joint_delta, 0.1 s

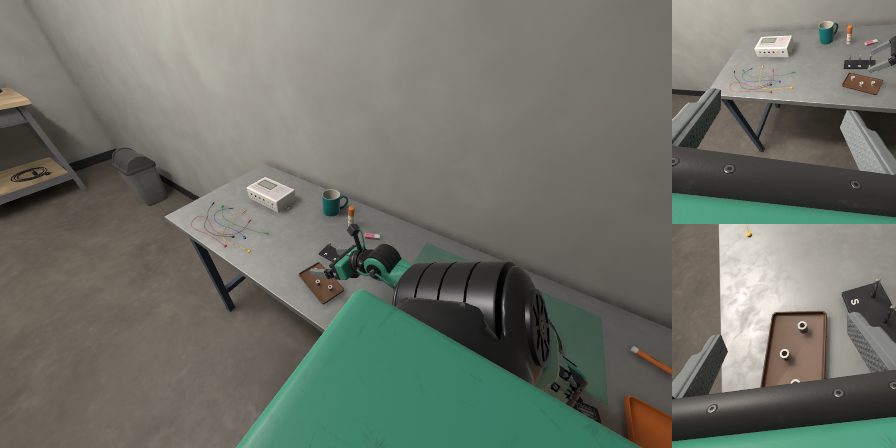R joints -36 26 28 128 -140 44 2, 417 -472 124, 83 -1 -56, -7 -99 -9, 110. L joints 57 42 -32 122 -92 63 -26, 537 80 504, 33 -87 -37, -91 -19 -37, 110. Torso joints 729. Camera 101 -69 728, 43 -61 -66, -82 -58 0

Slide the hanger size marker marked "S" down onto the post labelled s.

R466475471481460470454500 L500499500499500500499500
